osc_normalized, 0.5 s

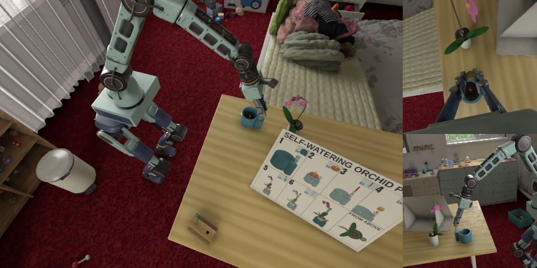R 641 108 132, 42 4 -90, 9 -100 0, 21. Base. Camera 606 -459 852, -21 45 -87, 94 35 -5

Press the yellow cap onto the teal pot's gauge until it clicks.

[0.000, 0.000, 0.006, 0.000, 0.000, 0.000, 0.46, 0.000, 0.000, 0.000]
